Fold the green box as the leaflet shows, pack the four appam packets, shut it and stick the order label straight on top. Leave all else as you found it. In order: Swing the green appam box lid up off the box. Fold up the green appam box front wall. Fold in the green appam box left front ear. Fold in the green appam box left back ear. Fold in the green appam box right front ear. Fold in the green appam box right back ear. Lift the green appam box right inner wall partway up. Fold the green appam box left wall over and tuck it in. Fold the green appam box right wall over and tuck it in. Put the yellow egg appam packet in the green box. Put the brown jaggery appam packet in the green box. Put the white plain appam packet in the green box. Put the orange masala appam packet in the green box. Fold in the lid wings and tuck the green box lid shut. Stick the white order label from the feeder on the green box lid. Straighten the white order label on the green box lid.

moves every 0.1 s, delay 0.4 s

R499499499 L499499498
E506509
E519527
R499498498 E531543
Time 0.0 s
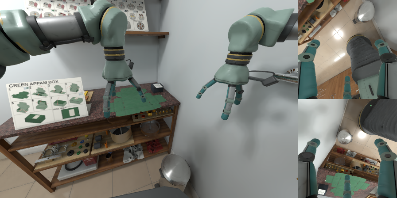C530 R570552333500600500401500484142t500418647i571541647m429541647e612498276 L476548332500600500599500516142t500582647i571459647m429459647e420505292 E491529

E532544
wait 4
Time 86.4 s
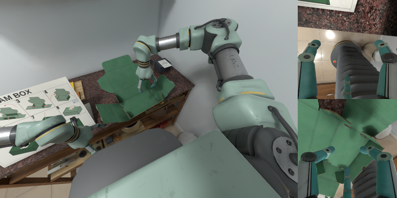C552 R495610364500600500555500417070t500457647i537521647m462522647e562535347 L432633289507598516541483590142t500579647i568460647m432460647e367551252 E476551

R505496521499544492500t500503499i497498499m503498499 L503499504t500495500i496502500m504503500
R505495521499544492500t500512497i487492495m513492495 L503499504t500494500i495503500m505503500
R505496520499544492500t500495503i506504504m494503504 L503499504t500495500i499500500m501500500
R505496521499544492500m494503503 L502500504t500495501i487507500m513507500
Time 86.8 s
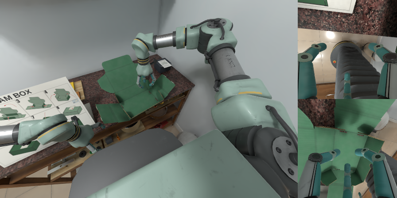C552 R497610370506600497522496402042t500471646i525515646m475515646e558535347 L432633290507598516541483590113t500566647i556468647m445468646e368551253 E476551

R505496521499544492500 L502500504t500501500i498501500m501501500
R506496521499544492500 L502500504t500499500i499501500m501501500
R505498520499543492500t500499500 L503499504t500498499i504498500m496498500
R505508517499538493500i501500500 L503499504500501500500
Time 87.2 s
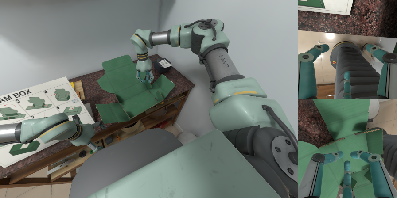C552 R498609376512599491474495404027t500478645i518511644m482510645e552535347 L433633292508598516542482589101t500559647i551470647m450471647e369552254 E476551

R504517514499530495500 L503499504m498499500
R503518508500519497500
R503511504500510498500
L501499500
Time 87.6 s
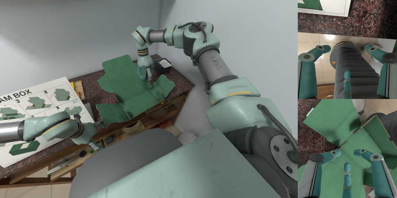C552 R500608383515597483432498427038t500473647i523514647m476513646e545537348 L434633293508598516542482589096t500557647i548472647m452473647e369552255 E476551

hold
R501499498
hold
hold
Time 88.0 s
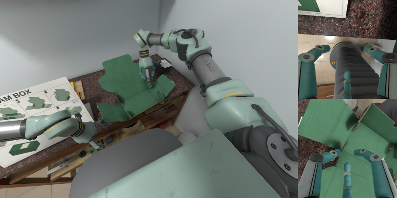C552 R501613386515597479418500443039t500473647i524514647m476513647e541542348 L434633294508598516543482589097t500556646i549472647m451472647e370552256 E476551

hold
R502508501t500505500i495497500m504498500 L501498500
R504516502501500501500 L502497501500499500500
R504524503t500505500i495497500m504498500 L503496501
R504526502t500505500i495497500m504498500 L503496502
R503526500t500505500i495497500m504498500 L504496502500499501500
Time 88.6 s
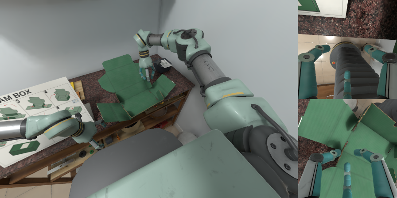C552 R501613386515597479418500443038t500473647i524514647m476513647e540542348 L434633294508598516543482589097t500556646i549472647m451472647e370552256 E476551

R502525499t500505500i495497500m504498500 L504496502t500501501
R501518499t500505500i495497500m504497500 L503495501499499501500
R501510499t500505500i495497500m504497500 L503495501499499500500
Rt500505500i495497500m504497500 L503495501
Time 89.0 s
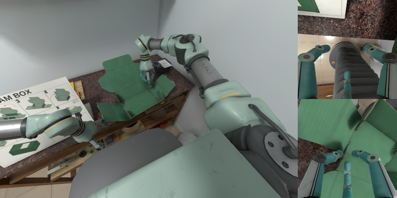C552 R501621387514597479418500443025t500480647i517510647m481511647e540546348 L435632295508598516542482589097t500556646i549472647m451472647e370551257 E476551

Rt500505500i494497499m505498500 L503496502500499500500
R502499498t500505500i494497499m505498500 L503496502
Rt500501500i495497500m505497500 L503496501499499501500t500500499
Ri500499499m505497499
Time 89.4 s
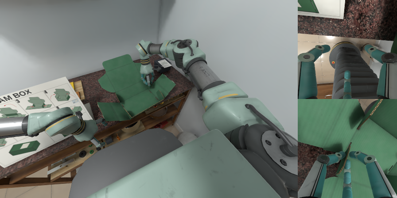C552 R502626387514597480418500443013t500486647i512507647m486508647e540551348 L435631295507599516541483590097t500557647i549472647m451472647e371551258 E476551

Rm505496499 L503496501499499500500
R503500496502500501500i501500499m505496499 L508487504498496501500
R504501493504500502500t500514493i484490490m515491490 L515477509497493501500t500499500e515484521
R506501490506500504500t500525484i470483477m527484476 L522468513496490502500e521477529
